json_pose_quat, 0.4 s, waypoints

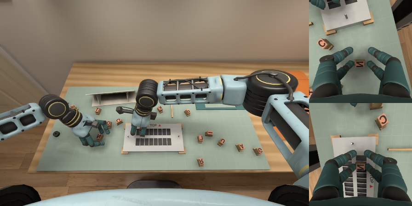R 360 74 859, -11 24 -96, 99 -1 -12, 15, tips 19 -16 131, 19 16 131, -19 17 131, -19 -17 131. L 328 222 847, -12 -41 -91, -96 27 1, 32, tips 19 24 131, 19 -24 131, -19 -24 131, -19 24 131. Base. Head 0 57. Camera 123 2 1429, 54 0 -84, 0 -100 0
{"right": {"position": [0.360, 0.074, 0.859], "rotation": [0.126, -0.708, -0.693, -0.044], "gripper": 0.015, "thumb": [0.019, -0.016, 0.131], "index": [0.019, 0.016, 0.131], "middle": [-0.019, 0.017, 0.131], "ring": [-0.019, -0.017, 0.131]}, "left": {"position": [0.328, 0.222, 0.847], "rotation": [0.175, 0.591, -0.777, 0.128], "gripper": 0.032, "thumb": [0.019, 0.024, 0.131], "index": [0.019, -0.024, 0.131], "middle": [-0.019, -0.024, 0.131], "ring": [-0.019, 0.024, 0.131]}, "base": [0.000, 0.000, 0.000], "head": [0.000, 1.001]}

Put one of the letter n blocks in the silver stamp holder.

{"right": {"position": [0.359, 0.071, 0.854], "rotation": [0.144, -0.696, -0.694, -0.117], "middle": [-0.019, 0.009, 0.129], "ring": [-0.019, -0.009, 0.128]}, "left": {"gripper": 0.031}}
